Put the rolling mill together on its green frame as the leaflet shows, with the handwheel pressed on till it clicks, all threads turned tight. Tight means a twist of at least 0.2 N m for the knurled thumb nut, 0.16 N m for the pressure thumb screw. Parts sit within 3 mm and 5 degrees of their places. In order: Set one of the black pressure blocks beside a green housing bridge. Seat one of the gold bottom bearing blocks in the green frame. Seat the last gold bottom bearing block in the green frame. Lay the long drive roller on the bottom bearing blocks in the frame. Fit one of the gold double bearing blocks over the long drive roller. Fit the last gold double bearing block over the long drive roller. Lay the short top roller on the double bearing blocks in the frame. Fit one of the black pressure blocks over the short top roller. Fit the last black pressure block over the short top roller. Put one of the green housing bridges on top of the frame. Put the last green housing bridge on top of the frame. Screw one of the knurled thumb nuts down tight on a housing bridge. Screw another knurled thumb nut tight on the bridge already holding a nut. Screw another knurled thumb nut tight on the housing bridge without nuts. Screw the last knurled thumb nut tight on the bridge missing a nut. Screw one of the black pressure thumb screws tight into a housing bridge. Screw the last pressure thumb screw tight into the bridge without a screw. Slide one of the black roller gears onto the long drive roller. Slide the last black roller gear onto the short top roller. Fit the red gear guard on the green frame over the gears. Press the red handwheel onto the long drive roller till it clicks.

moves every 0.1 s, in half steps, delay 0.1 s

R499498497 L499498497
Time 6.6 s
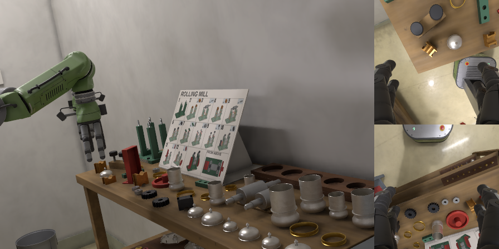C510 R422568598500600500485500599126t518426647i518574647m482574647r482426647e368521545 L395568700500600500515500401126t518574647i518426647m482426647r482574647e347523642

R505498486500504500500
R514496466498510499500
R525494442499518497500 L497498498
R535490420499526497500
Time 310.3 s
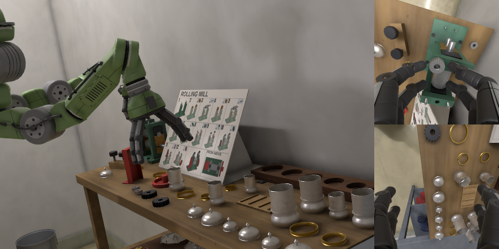C510 R475564550520598495585485551126t518426647i518574647m482574647r482426647e396538571 L443566727507600493564500576033t518524647i518476646m482476647r482524646e375525693

L503500514500386500500
L499498516500386500500
L495500514501384498500
L493498514501384498500
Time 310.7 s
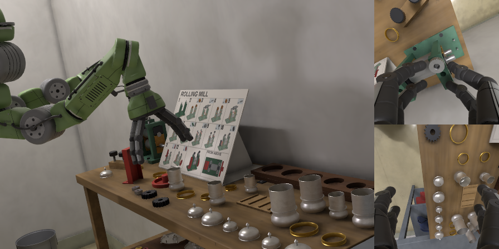C510 R475564550520598495585485551126t518426647i518574647m482574647r482426647e396538571 L444566730510600502484500599033t518524647i518476647m482476647r482524646e373523692

L488498514500386500500
L488498511500386500500e507492500
L484498509500384500500e507498500
L484498506500384500500e509500501
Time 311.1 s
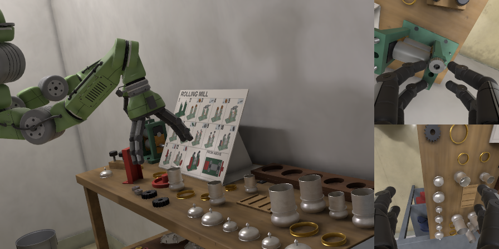C510 R475564550520598495585485551126t518426647i518574647m482574647r482426647e396538571 L442566733505599509415500553033t518524647i518476647m482476647r482524646e373520691

L482498502500384500500e507492500
L481500499500384500500e509494504
L483496496501384498500e509494504
L484500492500386500500e511496505
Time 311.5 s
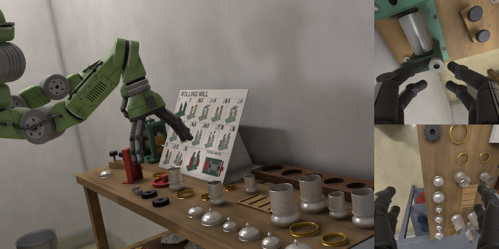C510 R475564550520598495585485551126t518426647i518574647m482574647r482426647e396538571 L439566733497599509405500469033t518524647i518476647m482476647r482524646e374519691

Re502502501 L485500490500384500500e508490506
L486500488500384500500e508490506
L490496486500384500500e507492507
L493498486500384500500e505496506
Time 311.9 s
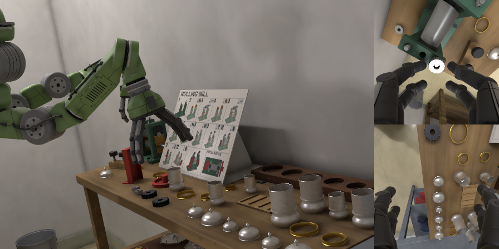C510 R475564550520598495585485551126t518426647i518574647m482574647r482426647e396538571 L436566731491599504461500408033t518524647i518476647m482476647r482524646e375518692

Re502502501 L497500486500384500500e504494505
Re503504499 L500500486500386500500e501492506
L502498487500402500500
L501498491500426500500t500497499i500502500m500502500r500499500e501498503
